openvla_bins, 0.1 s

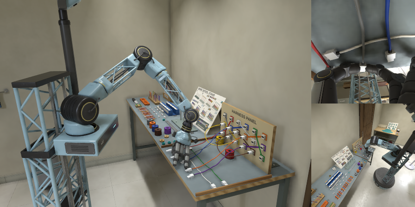R 114 326 1372, -36 92 13, 16 20 -97, 11, tips 0 -19 156, 30 127 155, 0 15 159, -30 113 167. Base. Camera 719, -4 -96 -29

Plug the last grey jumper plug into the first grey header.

128 121 126 128 128 128 0 128 128 128 128 128 128 128 128 128 128 126 130 128 128 128
